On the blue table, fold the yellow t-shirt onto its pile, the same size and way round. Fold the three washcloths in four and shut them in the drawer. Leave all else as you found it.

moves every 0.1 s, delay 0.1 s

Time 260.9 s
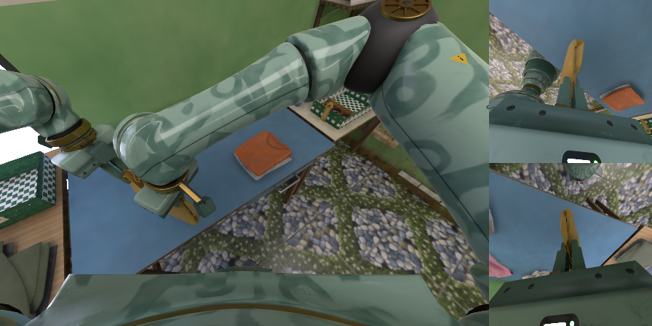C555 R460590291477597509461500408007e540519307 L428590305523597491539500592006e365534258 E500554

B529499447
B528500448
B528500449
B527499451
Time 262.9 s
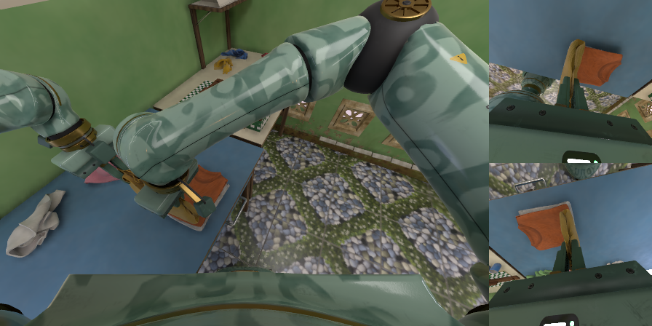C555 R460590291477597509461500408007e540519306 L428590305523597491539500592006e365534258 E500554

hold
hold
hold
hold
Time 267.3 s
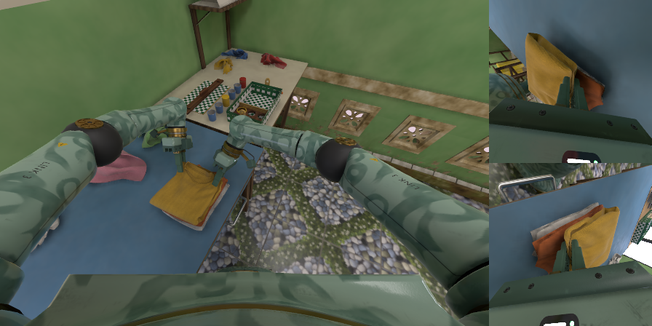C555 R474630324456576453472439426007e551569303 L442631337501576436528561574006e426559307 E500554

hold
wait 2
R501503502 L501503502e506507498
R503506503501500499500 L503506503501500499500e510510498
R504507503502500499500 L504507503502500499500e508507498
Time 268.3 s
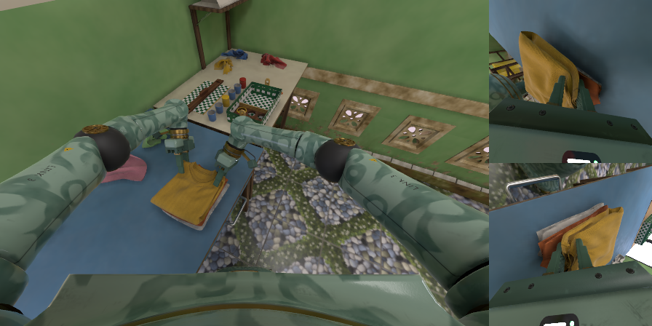C555 R476633326456578455471441425022e551569304 L443633338502578438529559575022e427563307 E500554

R496497493501500500504 L497495494501500499503e478496497
R500497498502500499500 L500495499503500499500
R502498505504500499500 L503497506504500498500
R504500510506500498500 L505499510505499498500
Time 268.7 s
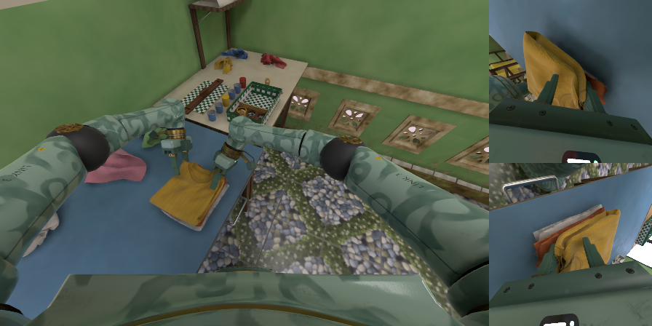C555 R475631324457580457471443423046e554568304 L442631336503580440530557577046e419561305 E500554

R505500513506500498500 L505500513506500498500
R505500513506500498500 L504500513506500498500
R505500513506500498500 L505500513506500498500
R505500513506500498500 L505499513507500497500
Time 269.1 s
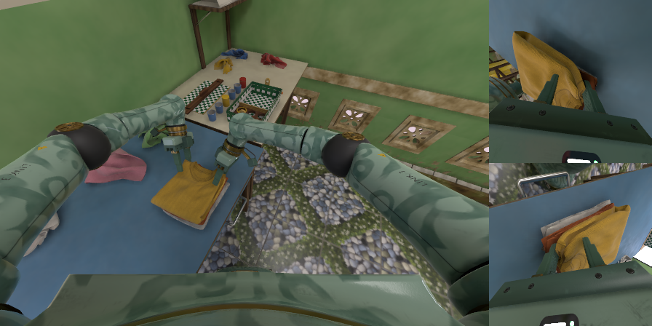C555 R477631329460584464469451419046e554566305 L444631341506584446531550581046e420560306 E500554

R506499513506500497500 L505498513507500497500
R505496512506500497500 L505497513506500498500
R504494512507500498500e503489504 L505494512506500498500
R504490511507500498500 L505489511507500498500
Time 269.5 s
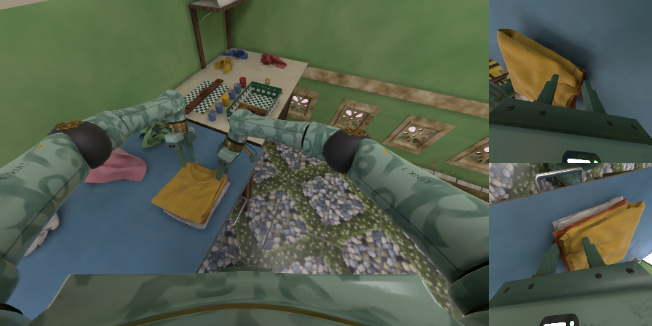C555 R479630335463589472467460415046e554564306 L446630347509588454533541585046e421559306 E500554

R504484511506500498500 L504484510507500497500
R503477509507500497500 L503477508508500497500
R502471506509500496494 L502471507509500497495
R501469503511500496500 L501469503510500496500
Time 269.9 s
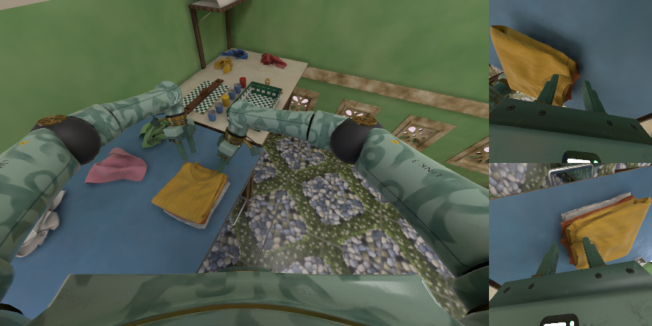C555 R481624340466592482466470411046e557557308 L448624352513593464534530589046e416555305 E500554

R501471501511500496500 L501471500510500495500
R501482499507500497500 L500482499507500497500
hold
hold
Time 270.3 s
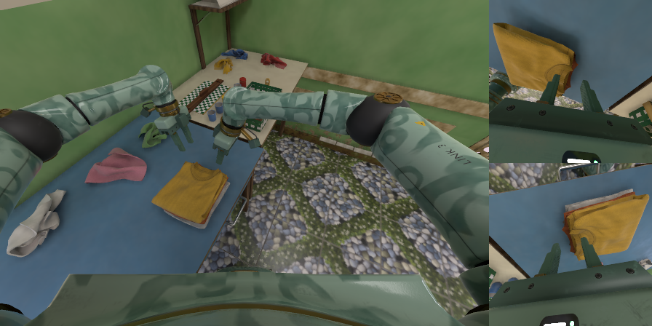C555 R481612341472596496464485408040e561548311 L448612353517596478536515592041e404550302 E500554

R500500500
R500499499 L499500499500499500500
R504498499500499500500 L496500499500496501500
R510498499500498499500 L492500499500493503500
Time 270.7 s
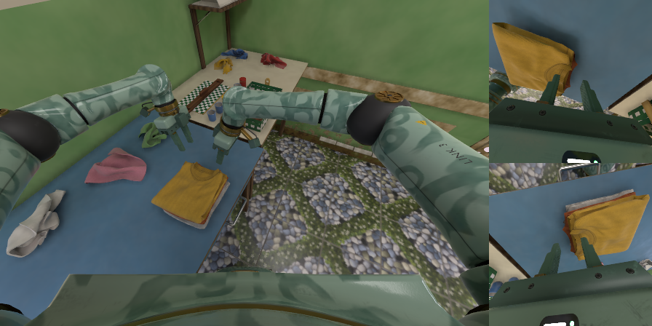C555 R481612340472596496464485408040e560548310 L448612353518596478535515592041e404550302 E500554

R515498498500498498500 L488499499500489504500e491493496
R519498497501498497496 L484500498500485505496
R522497497501498497500 L482500497500483506500
R523498497501498497500 L482501497500483506500
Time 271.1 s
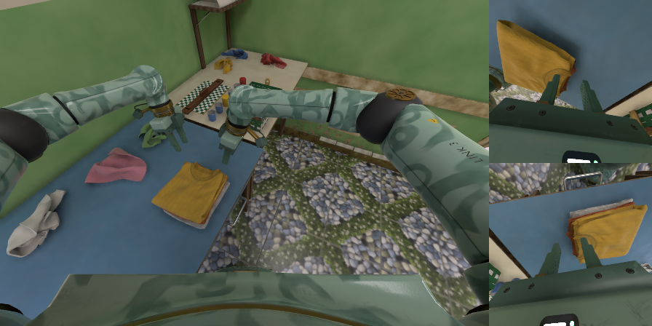C555 R487612340474597496467487407036e565547310 L443613353516597481519516597039e400548300 E500554

R523498497501497498500 L482501498501484505500
R523498497500497498500 L483502497501484505500
R523498496500498497500e515492499 L482502496500483505500
R523499496500498497496 L482502497500483505496
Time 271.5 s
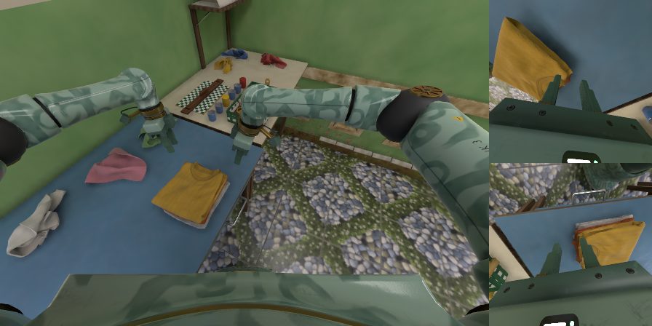C555 R497611339478597496470489405036e574545310 L435613352512598485492516598037e395547297 E500554

R523499496501497497500 L483502497501484504500
R524499496501497497500 L483502496501483504500
R524499496500498497500 L483503495501483504500
R524500496500498498500 L483503496501483504500
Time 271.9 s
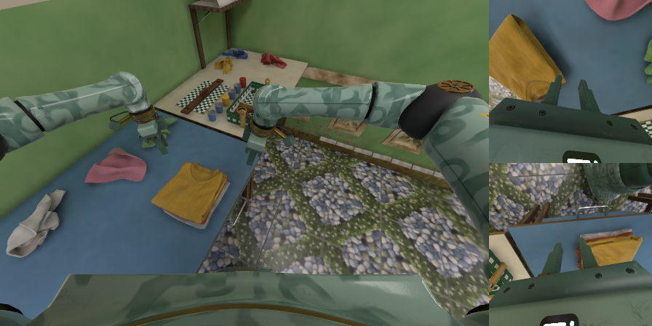C555 R508610337482598497473492404032e581542308 L427614350509599489466514593033e390545293 E500554

R524500496501498498500 L482503496501483504500
R525499495501498497500 L483503495501483503500
R525499495500498497500 L483504495501483503500
R525500495500497497500 L483505495500483502500
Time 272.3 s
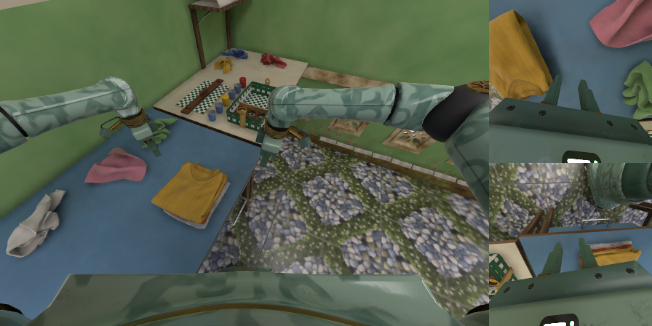C555 R518610336486599498475494403032e590541305 L420616349506600492442510581033e385545289 E500554

R526501495500497497500 L483506495500483502500
R526501495500498498500 L483507494501483503500e492497492
R526502495501498498500 L483508494501483503500
R527502495501498497500 L483509494501483502500
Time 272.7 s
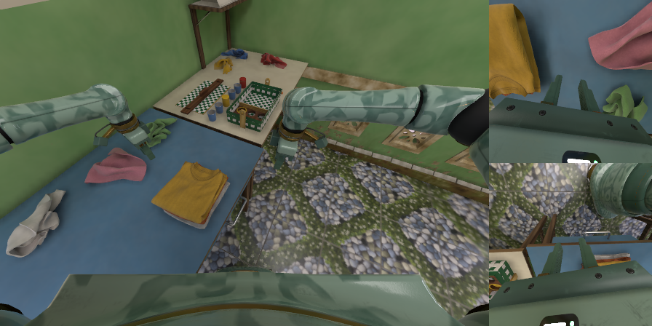C555 R530611334490599497479495402032e598540302 L412619347504600495423507563033e382544286 E500554

R527503495500498497500 L483511493501483502500
R527504494500498498500 L483513493501483502500
R527504493501498498500 L483514493501483502500
R528504494501498497500 L483514493501483502500
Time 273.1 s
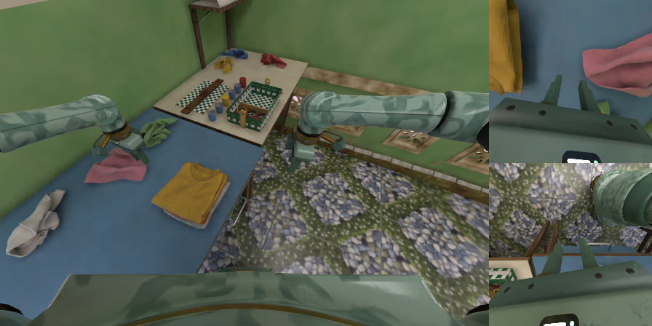C555 R542612331493600498482497402032e606540297 L405624344502600497409503540033e379545282 E500554

R528505494500498497500 L483515493501483501500
R528506494500498498500 L483516492501483501500
R528506493501498498500 L484516492502483501500
R528505493501498498496 L485516492501484501493
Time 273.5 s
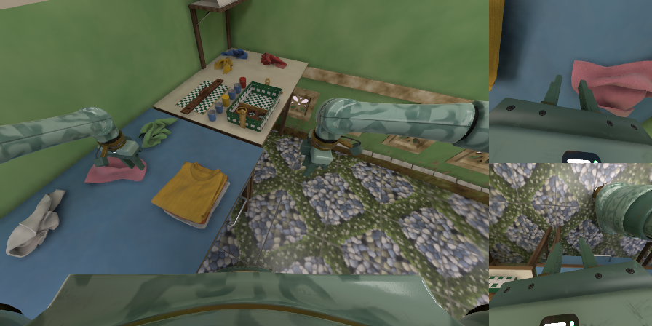C555 R554614329497600499485499401032e614541290 L397631341501600498401501515033e377547278 E500554

R521504495500498498500 L488511494501488501500
R513503498 L492507496501492501500
R506501499500500499500 L496503498
L499501499500499500500
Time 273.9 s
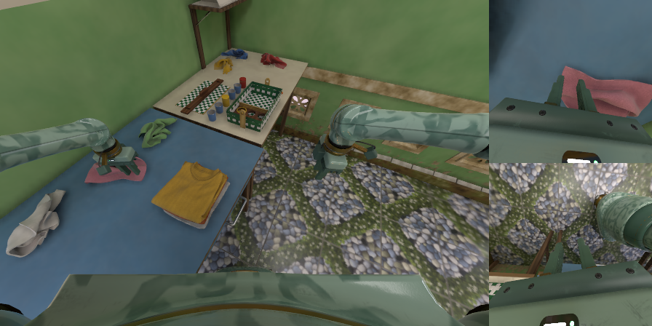C555 R563617327499600500487500401028e619542285 L392636339500600500400500496026e375549276 E500554

hold
hold
L500499500
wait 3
L500507500500503500500
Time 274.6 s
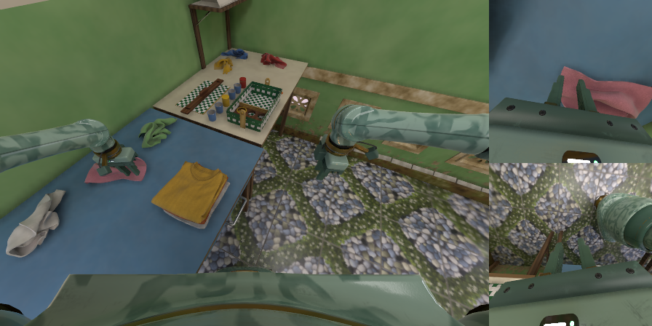C555 R564617327500600500487500401028e619542285 L392637339500600500400500495026e375549276 E500554

L499515499500507500500
L498517499500508500500
L498515499500507500500
L500510499500504500500
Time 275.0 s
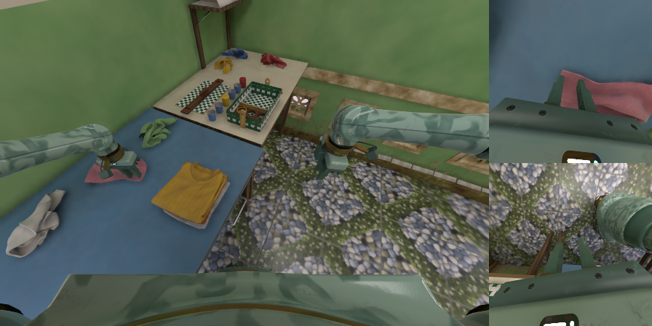C555 R564617327500600500487500401028e619542285 L391642338500600500400500503026e376551277 E500554

hold
hold
hold
hold
L500501499
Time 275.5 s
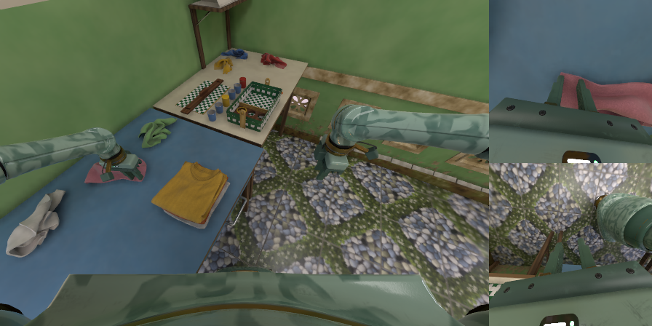C555 R564617327500600500487500401028e619542285 L391644338500600500400500507026e377553278 E500554

L500502499
L500502500
hold
L500501500
hold
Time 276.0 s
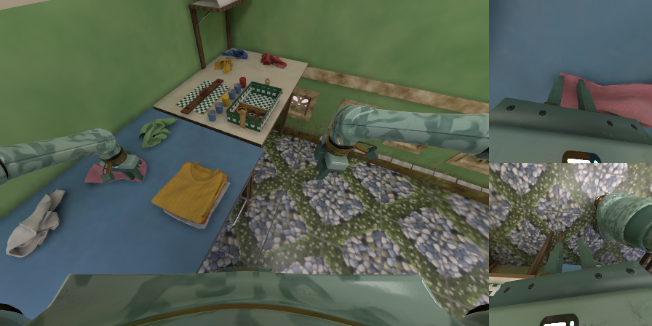C555 R564617327500600500487500401028e619542285 L391645338500600500400500507026e377553278 E500554

hold
L500502500
hold
L499501500500501500496
L498502500
L498502500500500500497
L498502499
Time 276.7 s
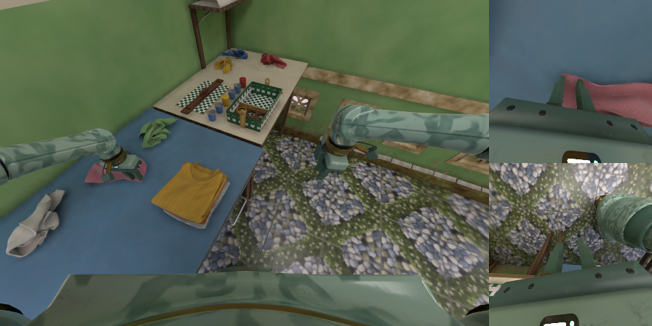C555 R564617327500600500487500401028e619542285 L391645339500600500400500507019e377553278 E500554

L497502499500500500495
L496502499
L496502499500500500496
hold
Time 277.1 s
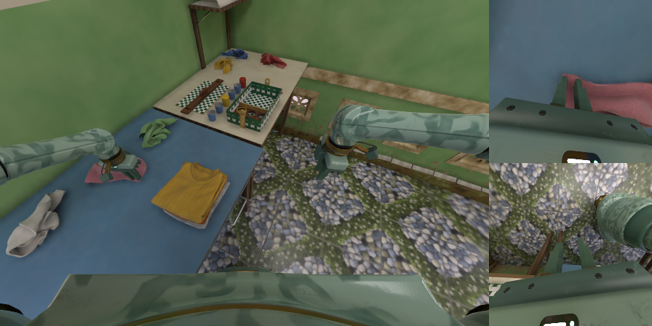C555 R564617327500600500487500401028e619542285 L390645339500600500400500507011e377553278 E500554

L497502499500500500497
L496502500
L497502500500500500497
L497502499
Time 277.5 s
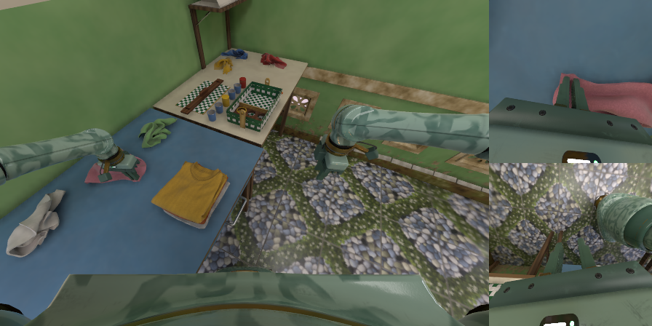C555 R564617327500600500487500401028e619542285 L389645339500600500400500507000e377553277 E500554

L497502499
L496503499
hold
L498502499
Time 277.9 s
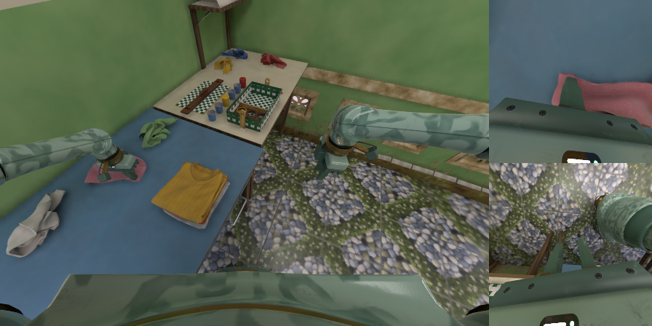C555 R564617327500600500487500401028e619542285 L388645339501600500400501507000e377553277 E500554

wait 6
L498498499499500501500
L498494499499500502518
L499491500
L501490500500500500535
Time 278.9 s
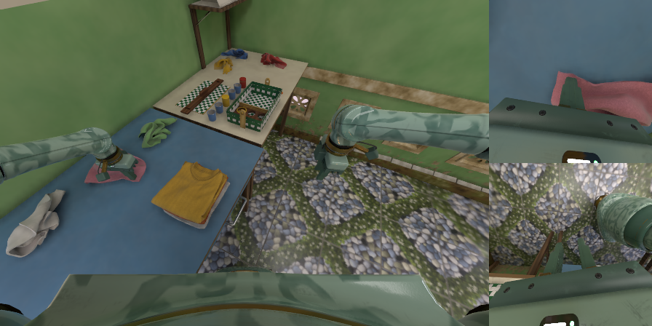C555 R564617327500600500487500401028e619542284 L388644338499600499400499507007e377553277 E500554

L502493500
L501496501
L500498501
hold
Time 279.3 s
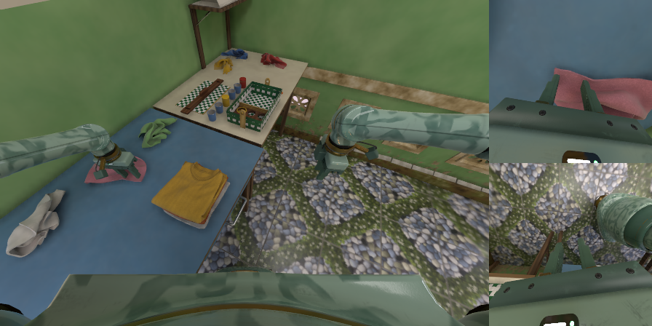C555 R564616327500600500487500401028e619542285 L388641339499600499400499507042e376551276 E500554

hold
L500504500
L500509499
L500509499
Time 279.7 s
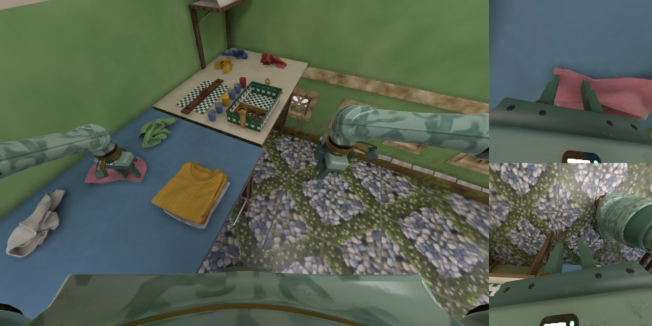C555 R564616327500600500487500401028e619542285 L388642339499600499400499507042e376552277 E500554

L500506500
hold
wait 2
L500501499
hold
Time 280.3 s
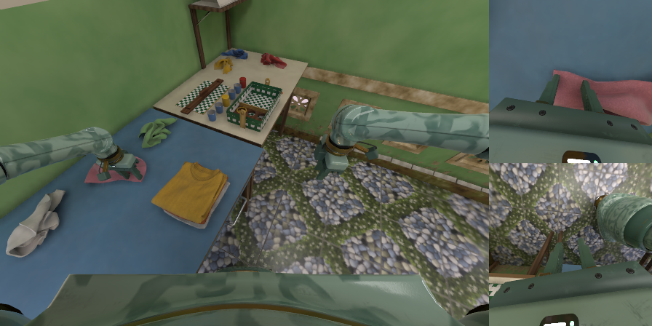C555 R564617327500600500487500401028e619542285 L388645339499600499400500507042e377553277 E500554

L500501500
L500502500
L500502499
L500502499
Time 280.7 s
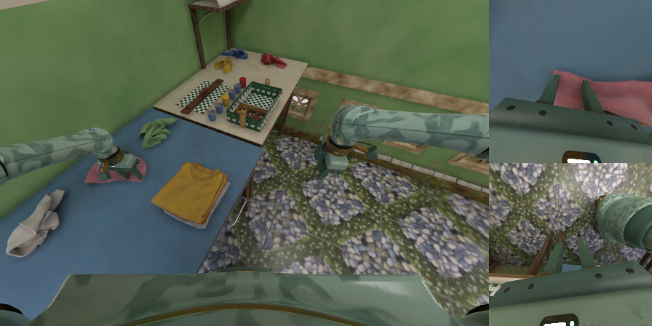C555 R564617327500600500487500401028e619542285 L388645339499600499400499507042e377554278 E500554

hold
hold
L500503499500500500495
hold
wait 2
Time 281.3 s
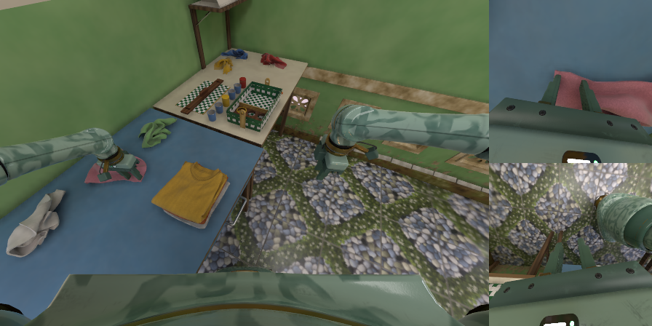C555 R564617327500600500487500401028e619542285 L388645339500600500400500507037e377554278 E500554

L500503499500500500495
hold
hold
hold
L499502499499500500495
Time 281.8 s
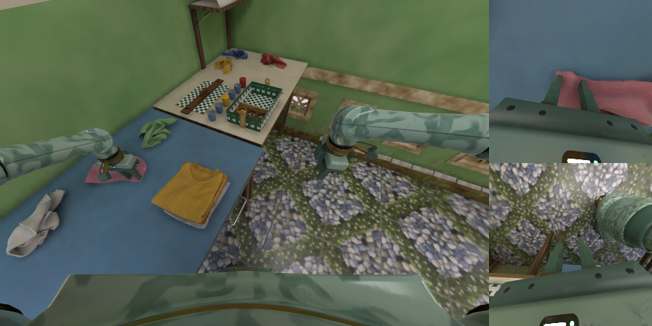C555 R564617327500600500487500401028e619542285 L388645339500600500400500507032e377554278 E500554

L499503499
hold
hold
L500503499500500500495
hold
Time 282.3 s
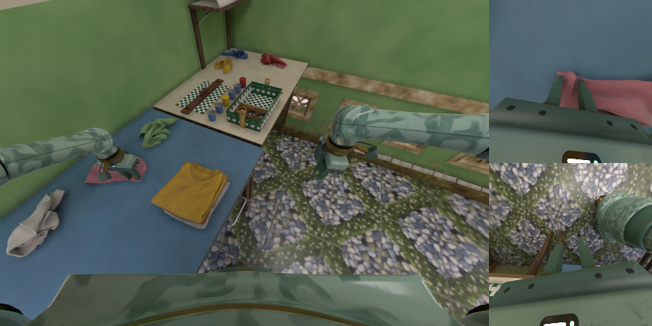C555 R564617327500600500487500401028e619542285 L388645339500600499400500507027e377554278 E500554

hold
hold
L500503499500500500496
hold
hold
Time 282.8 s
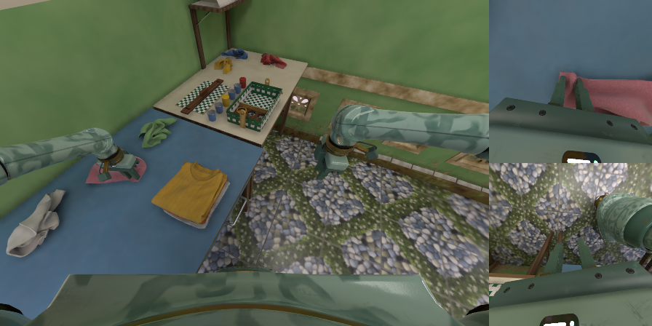C555 R564617327500600500487500401028e619542285 L388645339500600500400500507019e377554278 E500554

hold
L500503499500500500494
hold
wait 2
L500503499499500500496
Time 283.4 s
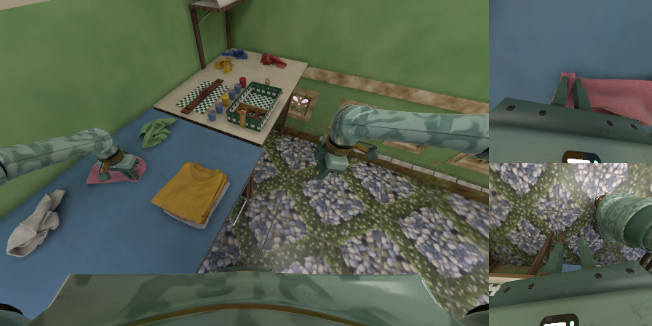C555 R564617327500600500487500401028e619542285 L388645339500600500400500507014e377554277 E500554

hold
hold
L500502499
L500503499500500500497
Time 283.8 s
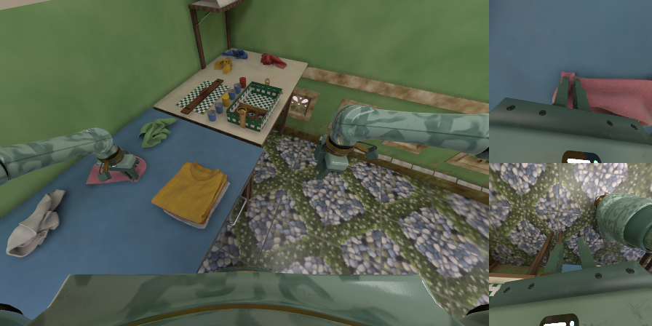C555 R564617327500600500487500401028e619542285 L388645339500600500400500507010e377554278 E500554

L500503499500500500497
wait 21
L500504499
L500503499
hold
L500503499500500500490
hold
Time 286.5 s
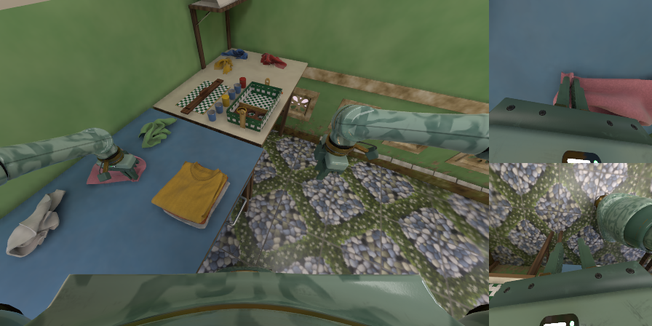C555 R564617327500600500487500401028e619542285 L388645339500600500400500507006e377554278 E500554

hold
hold
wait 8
L501495498
L502486496
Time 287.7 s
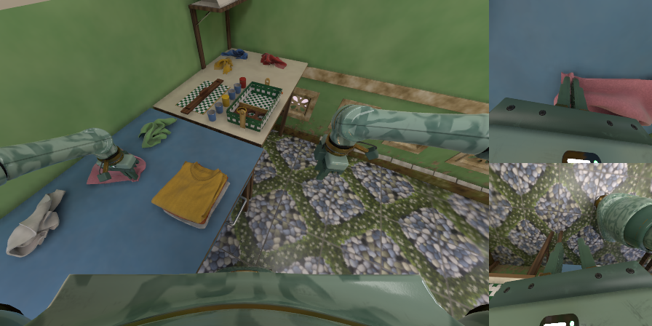C555 R564617327500600500487500401028e619542285 L388645339499600500400500507004e377554277 E500554

L503476491
L504468486
L504469478498501500500
L504475471497503500500
